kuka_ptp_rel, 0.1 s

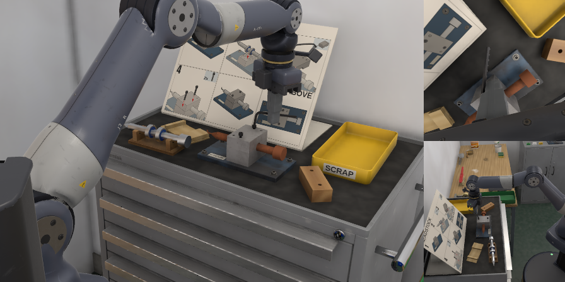R joints 49 52 41 1 86 17, 461 -457 102, 2 -1 -100, -92 -40 -2, 0. Torso joints 531. Base. Camera -567 -170 526, 90 -13 -42, -14 -99 2

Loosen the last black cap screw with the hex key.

PTP_REL {A1 -1.33, A2 0.88, A3 -1.61, A4 -0.17, A5 0.63, A6 2.28}
